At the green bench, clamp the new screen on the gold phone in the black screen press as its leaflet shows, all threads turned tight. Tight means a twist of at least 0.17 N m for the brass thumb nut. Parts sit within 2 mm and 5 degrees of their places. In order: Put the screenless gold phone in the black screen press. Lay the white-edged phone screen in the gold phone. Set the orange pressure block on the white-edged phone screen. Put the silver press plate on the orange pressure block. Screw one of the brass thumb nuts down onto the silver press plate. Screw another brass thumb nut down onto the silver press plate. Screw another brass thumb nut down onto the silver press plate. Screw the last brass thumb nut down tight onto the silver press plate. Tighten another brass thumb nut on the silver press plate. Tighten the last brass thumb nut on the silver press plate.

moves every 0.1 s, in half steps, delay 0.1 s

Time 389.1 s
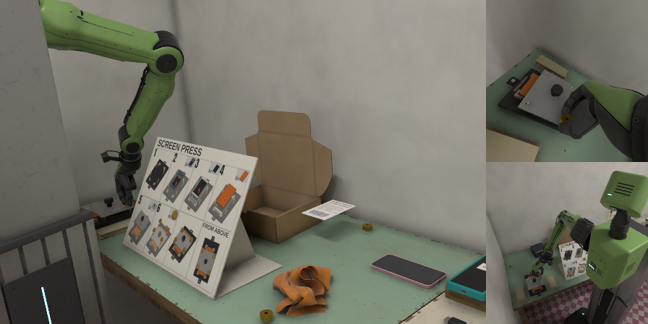C516 R398627612504599491458510590017t516531624i523562624m506564624r490541558e447519570

R503498501510624498500m500493497r500501499
R503498501513626499500
R502500499512626497500
R502498499513624494500t500516495r500501499
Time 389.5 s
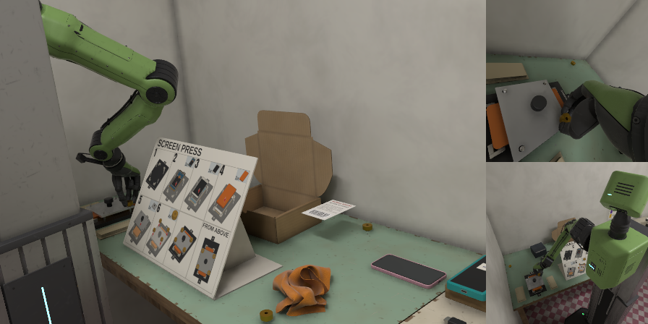C516 R398627612499600496542504591017t515532624i524563624m506565625r490542557e443536559

R500498500513622490500
R501498497509586491500t500509497i499497499m500495498
R504498498499498498500t500501500i500499500m500499500r500499501
R506498499491418504500t501498501i500501500m500500499
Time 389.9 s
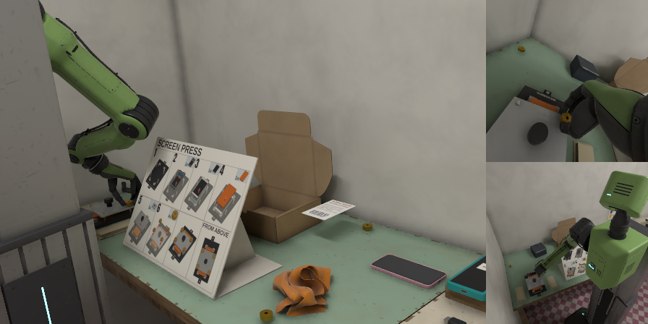C516 R397627612503600504590496543017t515533623i524564625m507567625r490543556e427555555

R506498499487380506500t500498500m500501500
R504500500487374506500m500501500
R501500502488374503500m500499500
R498500501487374501500i500499500m500499500
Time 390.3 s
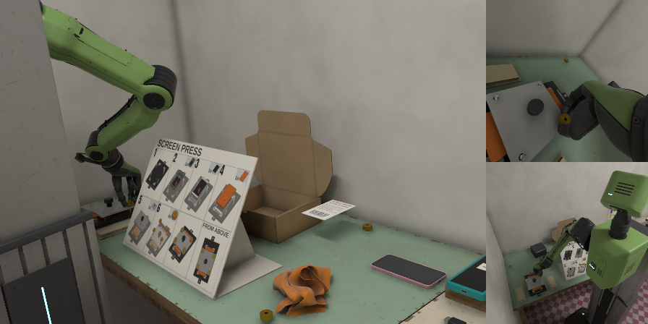C516 R398627612500600495532504595023t516528624i524564624m507567625r490542557e442539557

R497500499489372500500t499503499
R499500498495382502500t499500500i500501501m500499501r500498509
R499500498501404506500t500507499i499500500m500497499
R499500498504424509500t501519495i499493498m499492497r500499504
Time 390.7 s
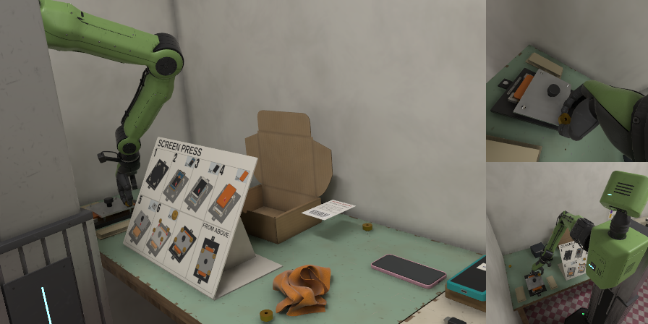C516 R398627612505600492452510587023t515528624i524565625m507566625r490540562e447520569

R501498497507434510500t503531488i498487495m499487494r500500497
R501498497506454508500t502528489m499490496r500500497
R498500501500498500500t501525490i498488496m500490496r500500497
R495500502493538494500t500522492i498488497m500491497r500500497
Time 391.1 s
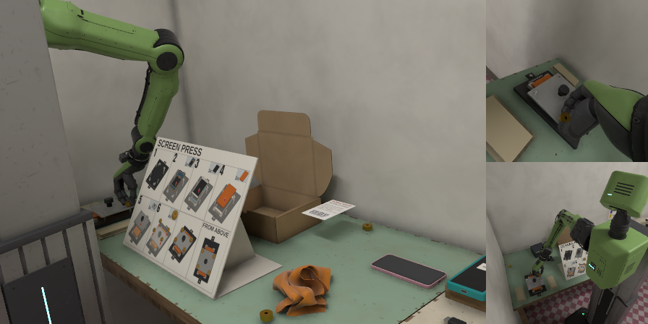C516 R399627612502600497423503564016t517532623i523564624m505562624r490540561e447518571

R495498502491558491500t499520493i499489497m500492497
R496496502494572492500t499519494i499492498m500494498r500501497
R498498501499594494500t499516495i499494498m500495498
R500498500505614498500t500513496i499496499m500496499
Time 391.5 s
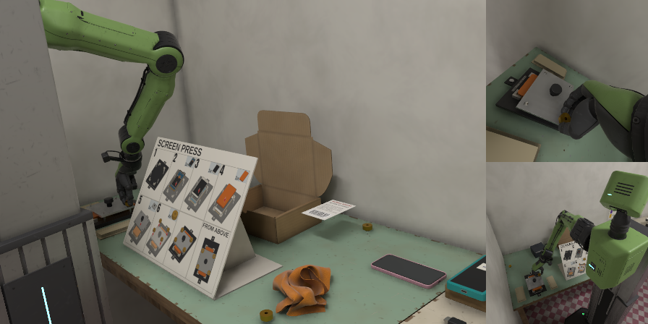C516 R398627612504600491468510594018t515530624i523562625m506562624r490541557e447522568

R499498498511622500500t500512497i499497499m500498499r500501499
R499498498513624499500t501511497i500498499
R499498498512622497500t501510497r500501499
R497498499513622494500r499501499
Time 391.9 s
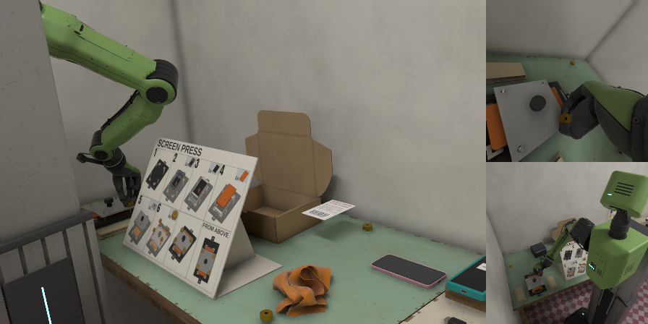C516 R398627612499600496542504591019t514530624i524563625m506564625r490542556e443536559

R497498499513624490500t502511497i499496499m500495498
R495498498513606490500t502514496i499494499m500494498
R497498497507560492500t503515495i498493498m500492497
R500498500t503513496
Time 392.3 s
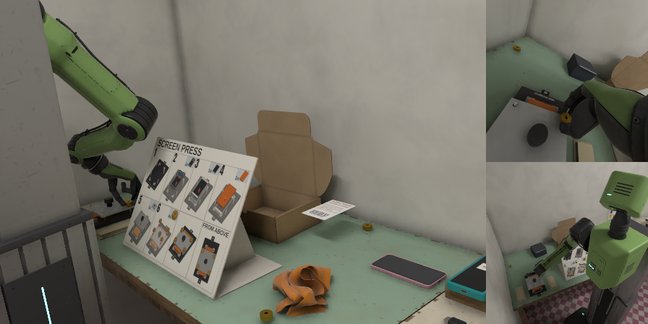C516 R397627612505600504594494534018t514532623i524564625m506565625r489543556e426556555

Rt503511497i498491497
hold
R501498502498482501500t501507498i499495499m500495498
R503498503492438506500t500502500i500499500m500499500
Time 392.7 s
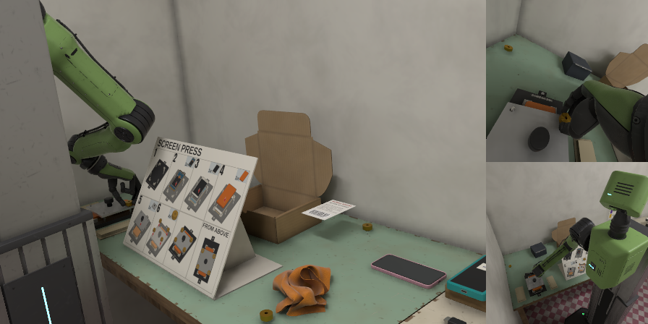C516 R398627612505600504594494533018t515532624i523564625m506564625r489543556e424557556

R503498503489398509500t499500500i500502500m500502500
R503500501486378508500t499499499i500503500m500503500
R503500501487376506500t499500499
R501500502488376503500i500501500
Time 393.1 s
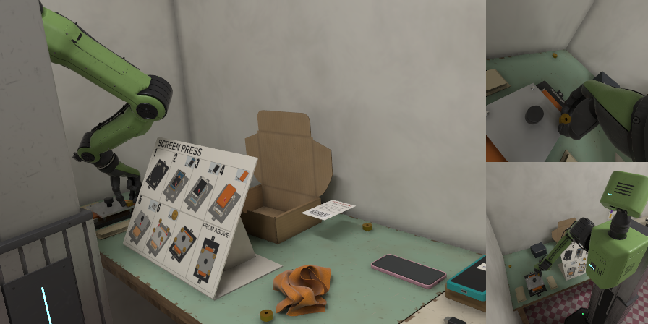C516 R398627612500600497551502586023t515529624i523566625m506567625r489543556e438544556

R498500501487374501500
R498500501490374502500t499503499
R500500500495384502500t499499500i500499500m500498500r501497510
R500502500501408506500t500506499i500498499m500497499
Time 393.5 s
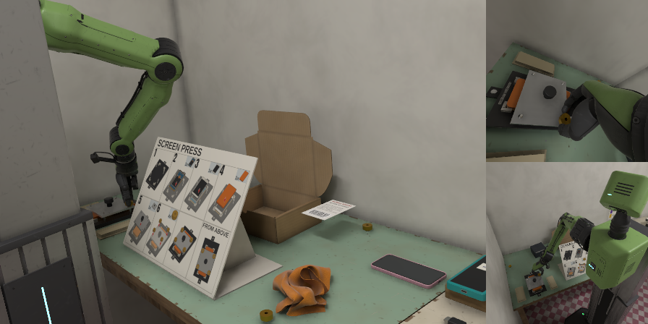C516 R398627612504600491466510594024t515528624i523566625m506567625r489543556e447523567

R500502500504428509500t501517495i499492498m500492497r500499505
R502498499507436510500t503529490i499487496m499488495r500501498
R502498499508456507500t503531487i498487496m499487495r500500497
R499500503500502500500i498486496r500500497
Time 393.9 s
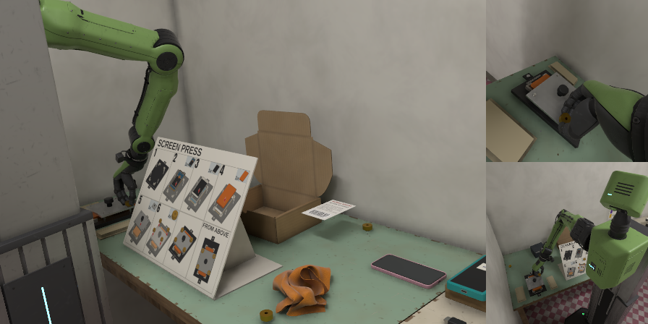C516 R398627612502600497424504565017t517532623i524563624m506564624r490541562e447518571

R495500504493542494500t501526490r500500497
R495498504491560491500t500523491i499488496m500489496
R498498505494572492500t500521492i499491497m500492497r500501497
R500498504499594494500t501517495i499494498m501494498
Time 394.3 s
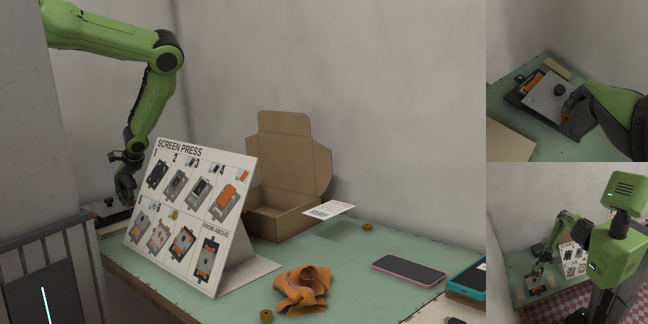C516 R398627612504600491450510586016t515531624i524562624m505563624r490541559e447519570

R501498502505616498500t502513496i499496499m501496499r500501498
R502498499510624498500t502511497i499498499m500497499r500501498
R502500499513626499500t502510497m500497499r500501499
R500500500512626497500t502509498r500501499
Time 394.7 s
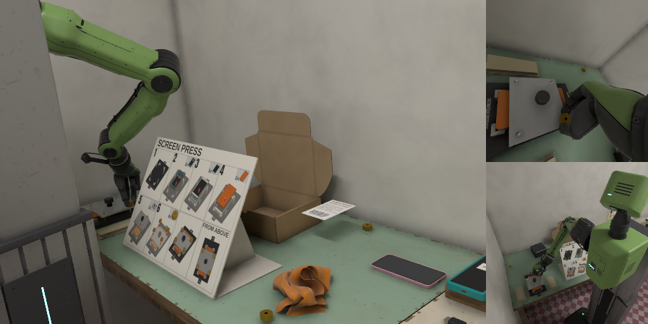C516 R398627612500600494520506598018t514531624i524563625m506564625r490542556e446530562

R497500499513624494500t502511497m500496498
R497498499513624490500t503514496i499495499m500495498
R497498499509588491500t502508498i499497499m500496499
R500498500500498500500t500501500i500499500m500499500
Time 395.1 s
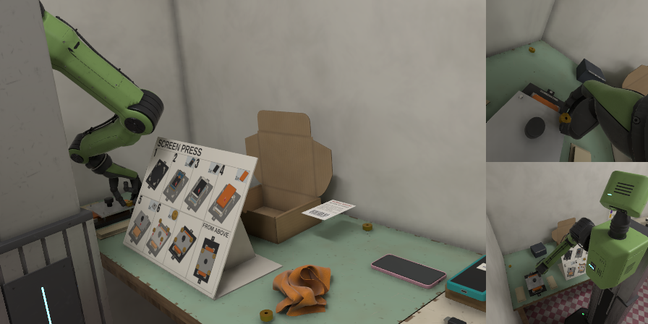C516 R398627612503600503588496547018t514532623i524564625m507565625r490543556e431552555

R505500502492418506500t500497500i500500499m500500499
R505498502488380508500t500496500i500501499m500501499
R503500501487374506500i500501500
R499500503488374503500
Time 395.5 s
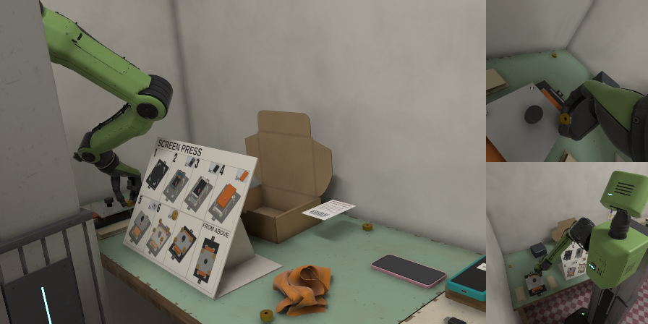C516 R398627612500600497551502586023t514528624i524565624m507566624r490543555e438544556

R496500502487376501500i500499500
R496500502490376502500
R500500500495384502500t501499501i500500501m500499501r500497511
R500500500501406506500t501506499i499500500m500498500r500497510
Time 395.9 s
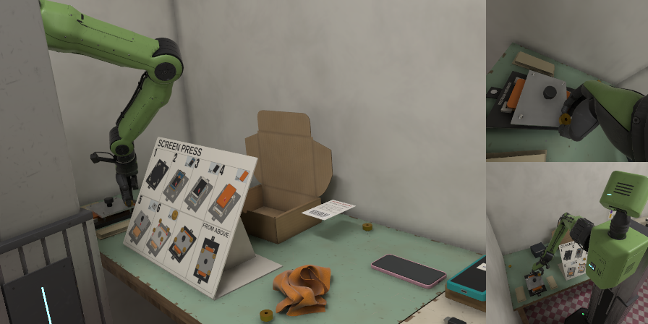C516 R398627612504600491467510594023t514527624i524564624m506566625r490543556e447523567

R500502500504426509500t502518495i499493498m499492497r500499505
R502500499509438509500t503530489i498487496m499487495r500501497
R502498499508458507500m499488495r500500497
R499500503500502500500t502526490i499488496r500500497
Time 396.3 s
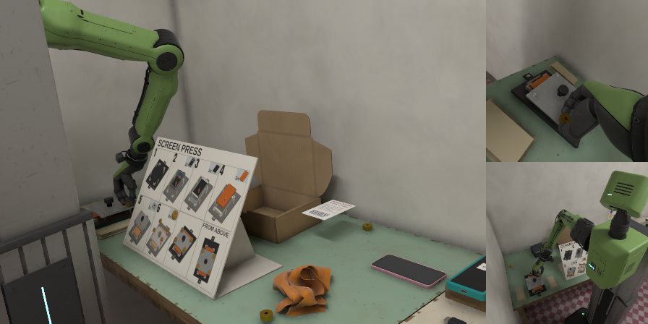C516 R398627612502600497424504565017t516531623i523563624m506563624r490541562e447518571

R497500503493540494500t501523491i499488496m500490496r500500497
R497498503491560491500t500520493i499490497m501492497
R497498503494574492500t501518494i498492498m501493498r500501497
R499498503499596494500t502516495i498494498m500494498
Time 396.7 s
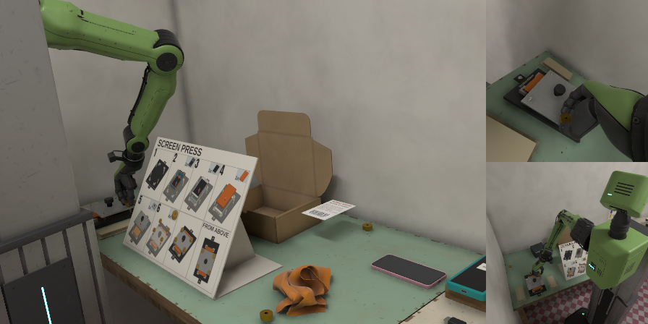C516 R398627612505600492444509583017t514531624i524562624m506563624r490541559e447518571

R501498502505614498500t502513496i499496499m500495498r500501498
R502500499510624498500t502511497i499497499m500496499r500501499
R502500499513626499500t502510497i499498499m500497499r500501499
R499500498512624497500r500501499
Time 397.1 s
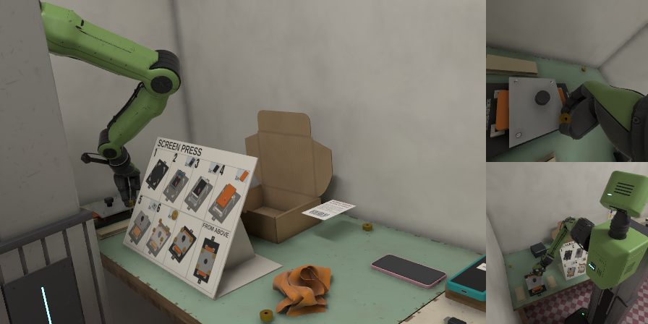C516 R398627612500600494521506598018t514531624i524563625m507564625r490542556e445530562

R499500498513622494500i499496499
R497498499513624490500t502512497i499495499m499494498
R497498499512606488500t503513496i499493498m499492497
R497498499507560492500
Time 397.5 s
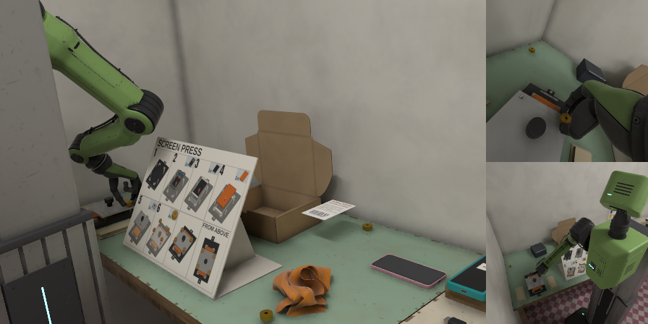C516 R398627612503600503588496547018t514532623i523564625m506565625r490543556e431552555

Rt503511497
Rt503510497
hold
R502498499496482502500t501506498i499495499m500495498
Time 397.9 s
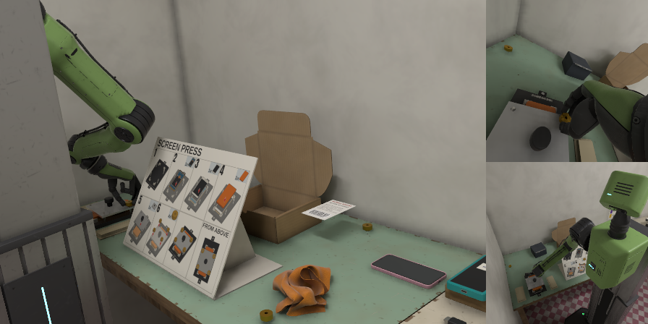C516 R398627612505600505595494532017t515532623i523564625m506565625r490543556e424557556

R503498501492438506500t500501500i500499500m500499500
R505500502489396509500t499499500i500501500m500502500
R503500503486378508500t499499500i500502500m500503500
R503500501487376506500
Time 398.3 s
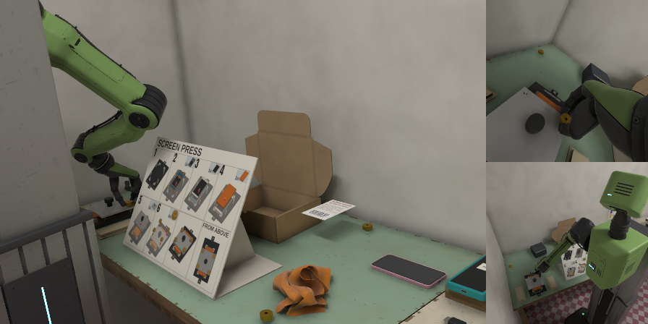C516 R398627612500600500568500573021t515529624i523565625m506566625r490543556e434549555

R501500502488376503500
R498500501487376501500
R498500501490376502500
R500498500495384502500t501500500i500499500m501498500r500497511
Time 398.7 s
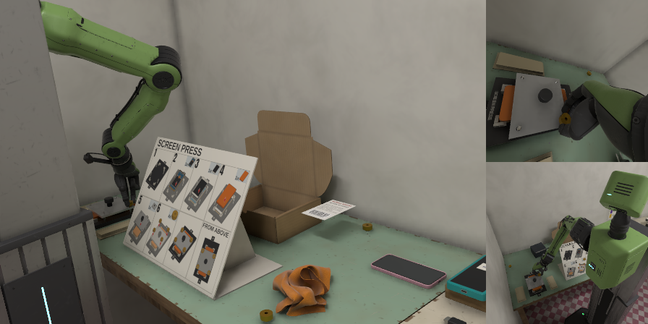C516 R398627612503600492487509599023t515529624i523566625m506567625r490543556e446528563

R501500502501406506500t501506499i500497499m501497499r500497510
R501502502506428508500t502516496i499492498m500493497r500499505
R502502499509438509500t502526491i499488496m499489495r500501497
R503498501508458507500t502527490m499490496r500500497
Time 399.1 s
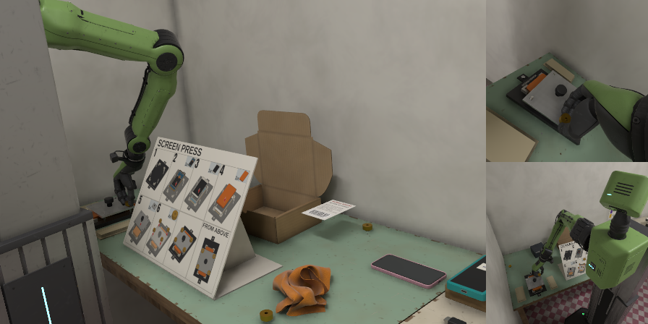C516 R398627612504600495431506572018t517531624i523562624m506564624r490540564e447518571

R500500504500502500500t500524491i499490497m500490496r500500497
R498502505493542494500t499521492i498491497r500500497
R498498505491560491500t498519493i498492498m500491497
R501498506494572492500t498517494i498494499m500492498r500501497
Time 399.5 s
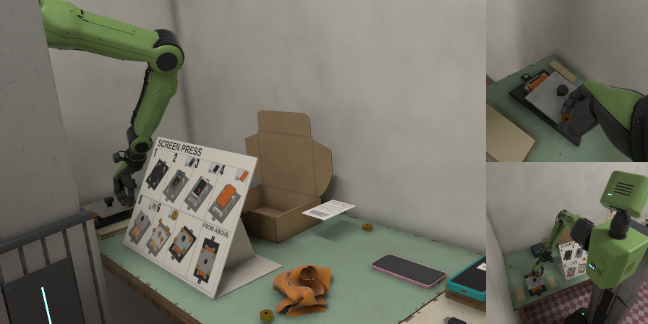C516 R398627612504600494435507576016t517532624i524561624m506564624r490541559e447518571

R501500506499596494500t499515495i499495499m500493498
R502500504505616496500t499513496i499496499m500495498r500501498
R504500500510624498500t499512496i500498499m500496498r500501499
R504500500513626499500t499510497i500499499m500497499r500501499
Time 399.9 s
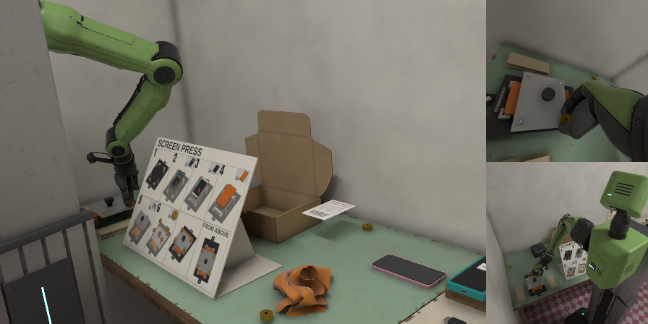C516 R398627612500600493509507599017t516531624i524562625m506565625r490542557e445530562

R502500499512626497500t499509497r500501499
R502500499513624494500t500510497m500495498
R500500500513624490500t501512496i499496499m500493497
R501498497508588490500t501507498i499498499m500495498
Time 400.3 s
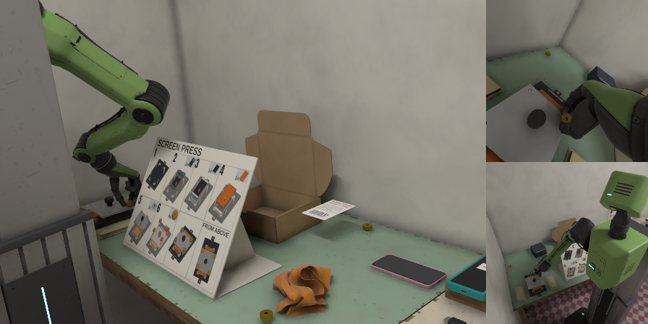C516 R397627612500600501577499564018t515532624i524563624m507566625r490543556e436547555

R504498498499496498500t500501500i500499500m500499500
R506498499490416507500t500497501i500501500m499500500
R506498499488380508500t500497500i500502500m500501500
R504500500486374504500i500502500m500502500
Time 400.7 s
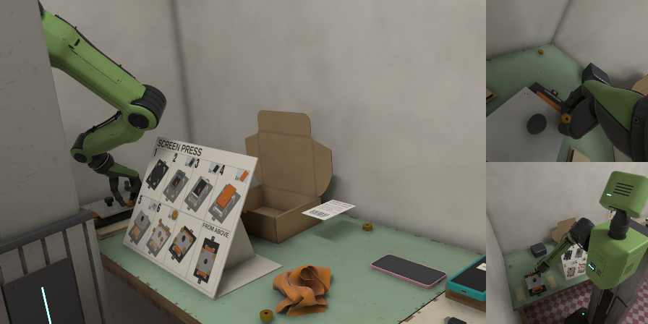C516 R398627612500600500569500572021t516529624i524564625m506566625r490543556e433549555

R501500502487374501500m500501500
R498498501487372501500
R497498499490372502500t499502500m500499500
R499498498493382503500t499499501i500498501m500495500r500497510
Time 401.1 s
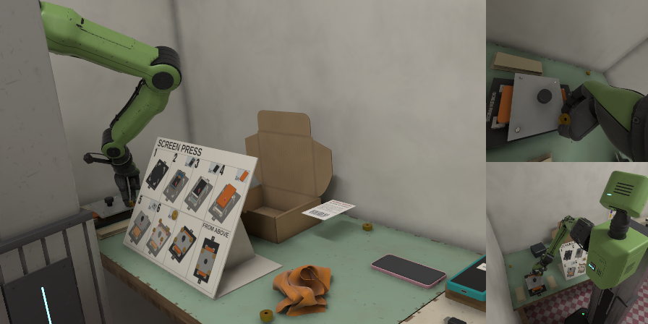C516 R398627612503600492488509599024t516527624i524565625m506568625r490543556e446528563

R499500498501404506500t499500500i499502501m500499500
R498502496504424509500t501510497i499497499m500496498r500499506
R500500496509434509500t502522493i498490497m499491496r500501498
R501498497508456507500t503527491i499488496m499488496r500500497
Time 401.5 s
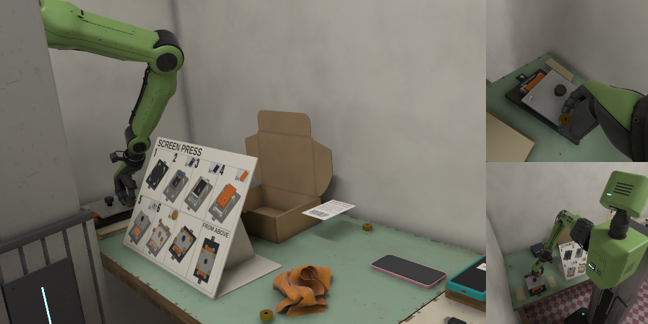C516 R398627612503600495431506572020t515529624i523563625m506564624r490540564e447518571

R498500501500500500500t502527490i498487496m499489496r500500497
R496500502493540494500t501524491i498488496m500490496r500500497
R496496502491558491500t500521493i498490497m500492497
R499496503494572492500t501519493i499492497m500493497r500501497
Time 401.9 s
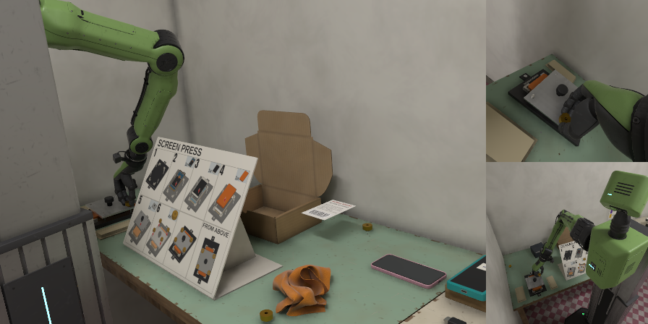C516 R398627612504600494435507576017t515531624i523562625m506562624r490541560e447518571

R499498503499596494500t501516495i499494498m500495498r500501497
R500498500505614498500t501514496i499495499m500496498
R501498497509622500500t501513496i499496499m500497499r500501498
R499500498511624500500t501511497i500496499m500497499
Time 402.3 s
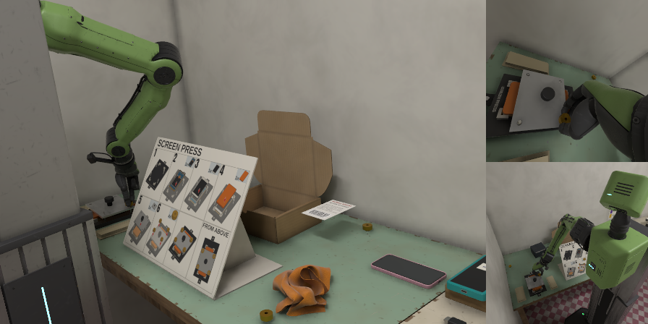C516 R398627612501600492499508600018t514530624i523563625m506563624r490542557e446525565

R499500498512624497500r500501499
R499498498512624492500
R497498499513622490500t503511497m500495498
R495498498512604488500t503512497i498494499m500493498
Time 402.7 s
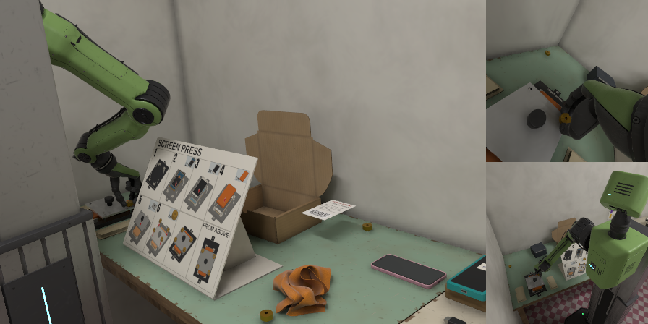C516 R398627612500600501577499564018t514531624i524563625m506564625r490543556e436547555

R497498499507560492500
Rt503509498i498492498m500491497
R502498499t503507498m500493497
Rt502507499i499494498
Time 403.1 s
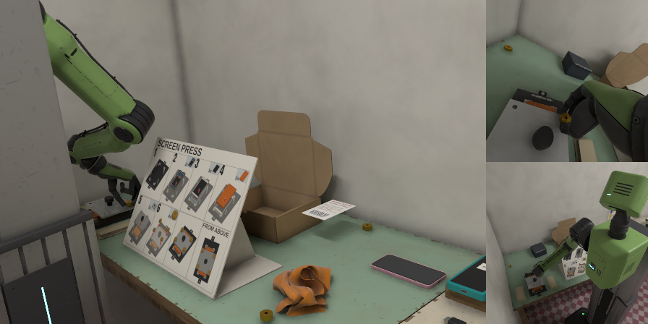C516 R397627612505600505595494531018t515532624i524564626m506565626r490543556e424557555

R503498501496482502500t501504499i499496499m500497499
R503498503492436506500t500501500i500499500m500499500
R505500502489396509500t499499499i500501500m500501500
R504500500486378508500t499498500i500503500m500503500
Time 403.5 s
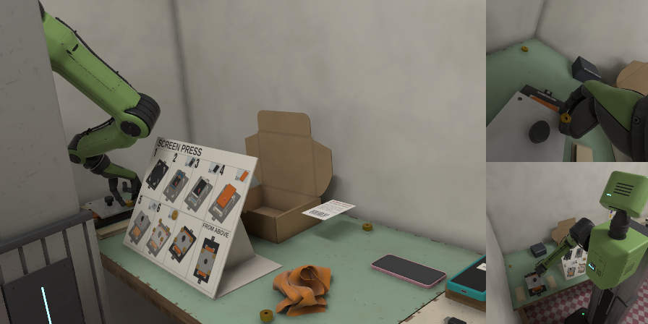C516 R398627612502600502583498556019t515530624i524564626m506565626r490543556e428554555

R503500501486374504500i500504500m500503500
R499500503487374501500m500502500
R498498501487374501500i500501500
R498498501490376502500t500501499
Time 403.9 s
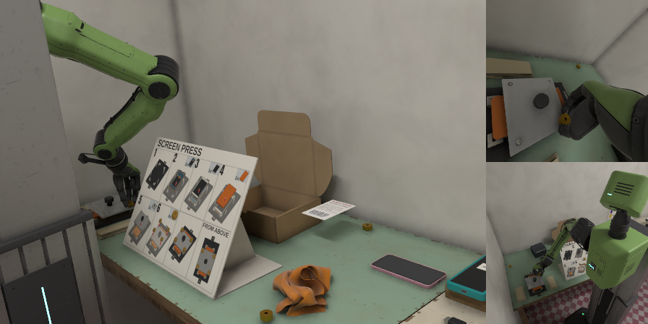C516 R398627612502600493510507599025t514528624i523567626m506568626r490543556e444533560

R500500500493384503500t501500500i500498500m500497500r500497511
R500504500501406506500t501506499i500496499m500496499r500497510
R502504499506426508500t502517496i499491498m500492497r500499505
R504502498509436509500t503527490i499487496m500489495r500501498
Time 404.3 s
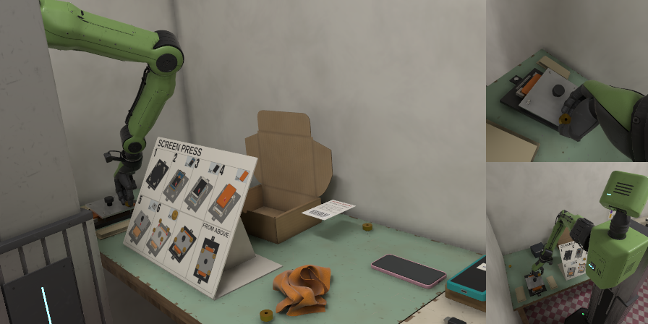C516 R398627612504600493440508579021t515529624i523564625m506565625r490540565e447519571

R504498500508456507500t502524491i499491497m500491496r500500497
R500500504500502500500t500521493i499491497r500500497
R498500505492542493500t498518494r500500497
R498498505491560491500t497517494i498493497m499492497
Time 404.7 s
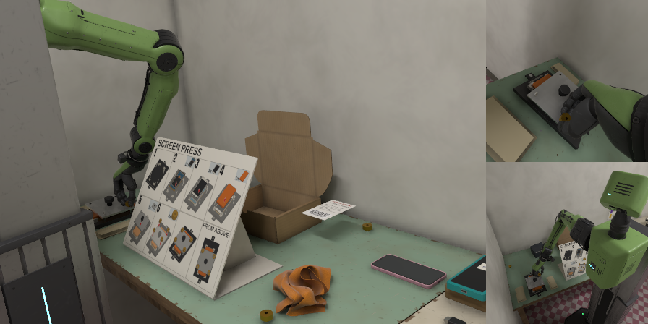C516 R398627612503600496428505569016t518532624i524562625m506564624r490540561e447518571

R500496504494572492500t498515495i499495498m499493498r500501497
R500498504499596494500t499514496i499496499m500493498
R502498504505616498500t499513496r500501498
R503500501510624498500i499496499m500494497r500501498
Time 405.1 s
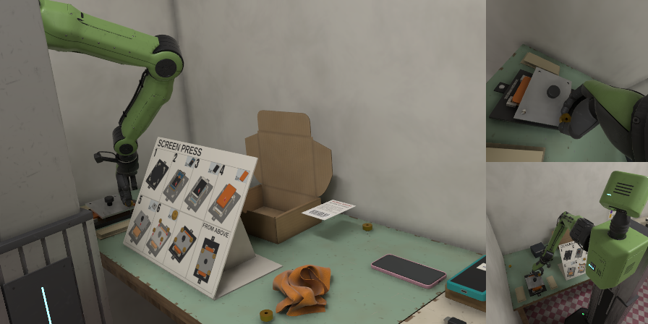C516 R398627612502600491488509599018t515531624i524562625m507565625r490542557e447525565

R504500500512624497500t500512497i499497499m500495498
R502500499512624497500t500511497i499497499r500501499
R502500499513624494500t501510497
R501498497513624490500
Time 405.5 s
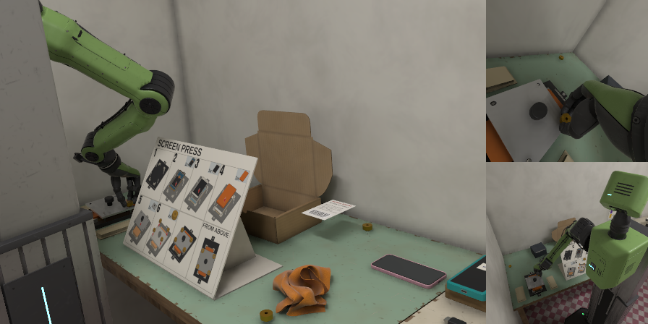C516 R397627612499600499561502579018t514532624i524563625m507566625r490543556e440542556

R501496497508588490500t501505499i499498500m499496499
R502498499499500498500t500501500i500499500m500499500
R506500499492422506500t500498500i500500499m500500499
R508500499488386508500t500496500i500501499m501502499
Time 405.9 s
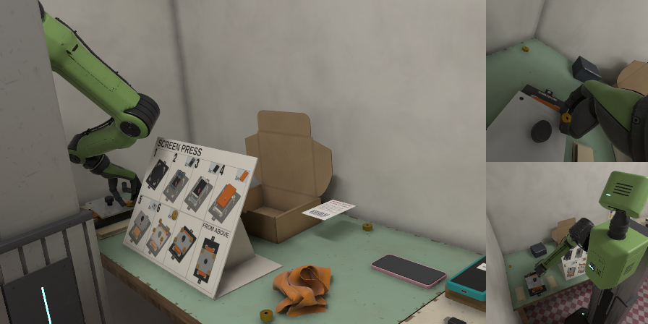C516 R397627613502600502583498555019t515531624i524564625m507567626r490543556e428554555

R504500500487380506500t499498500i500502500m500502500
R499498503488378503500m500500501
R496496502489378500500m500499500
R498496501489380500500
